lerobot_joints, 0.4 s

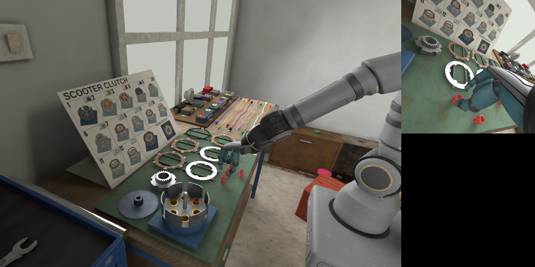R joints 28 -3 45 132 -48 25 91, 442 72 881, 8 15 -99, 86 -51 0, 16, tips 13 20 105, 13 59 106, 6 37 62. Torso joints 455. Base. Camera 303 620 1279, 35 -82 -45, -90 -42 7
{"j1.pos": 27.6, "j2.pos": -3.3, "j3.pos": 44.7, "j4.pos": 132.5, "j5.pos": -47.9, "j6.pos": 25.5, "j7.pos": 91.2, "grip.pos": 19, "thumb_x.pos": 12.8, "thumb_y.pos": 19.6, "thumb_z.pos": 104.9, "index_x.pos": 12.6, "index_y.pos": 58.8, "index_z.pos": 105.8, "middle_x.pos": 5.6, "middle_y.pos": 36.7, "middle_z.pos": 61.9, "t1.pos": 454.7, "forward.pos": 0.0, "left.pos": 0.0, "turn_left.pos": 0.0}

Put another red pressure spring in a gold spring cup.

{"j1.pos": 28.0, "j2.pos": -1.8, "j3.pos": 45.2, "j4.pos": 132.8, "j5.pos": -52.0, "j6.pos": 25.2, "j7.pos": 94.9, "grip.pos": 19, "thumb_x.pos": 13.0, "thumb_y.pos": 20.5, "thumb_z.pos": 104.9, "index_x.pos": 12.6, "index_y.pos": 58.7, "index_z.pos": 105.7, "middle_x.pos": 5.6, "middle_y.pos": 36.8, "middle_z.pos": 62.0, "t1.pos": 454.7, "forward.pos": 0.0, "left.pos": 0.0, "turn_left.pos": 0.0}
